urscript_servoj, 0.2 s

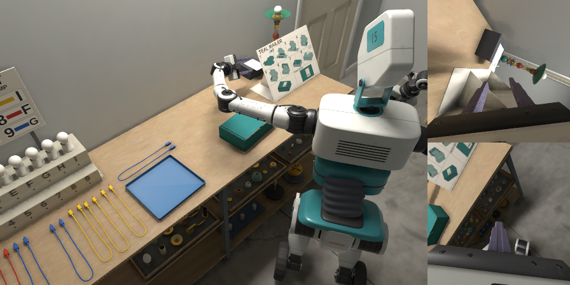R joints 104 59 -85 136 -80 68 -100, 358 -95 887, 22 45 -87, 3 -89 -46, 0. L joints 77 80 -82 58 -20 50 -139, 610 564 903, 85 -43 -32, 47 34 81, 60. Torso joints 201. Base. Camera -963 208 1858, 67 26 -69, 30 -95 -6
servoj([1.8147, 1.0329, -1.4792, 2.3662, -1.3934, 1.1813, -1.7402]) # right
rq_move(255) # right
servoj([1.3421, 1.3950, -1.4233, 1.0119, -0.3428, 0.8643, -2.4312]) # left
rq_move(135) # left
set_torso([0.201])
set_base([0.000, 0.000, 0.0000])

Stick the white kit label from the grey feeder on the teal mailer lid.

servoj([1.2467, 1.4042, -1.4030, 1.1082, -0.1655, 0.6775, -2.4684]) # left
set_base([0.000, 0.000, 0.0003])
